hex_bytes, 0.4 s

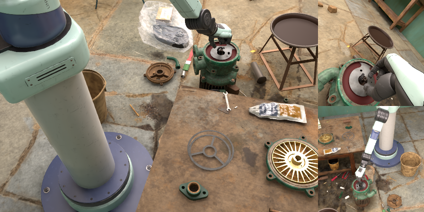R 201 837 1024, 4 99 13, 88 -9 46, 8, tips 16 30 123, 16 62 124, 7 44 73, -10 40 65, -21 39 59. Camera 1187, -5 77 64, 100 6 0

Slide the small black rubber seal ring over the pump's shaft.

84C8CD8477A18CB8F2C437FD7E28017FA81B801800800800800800800800800800
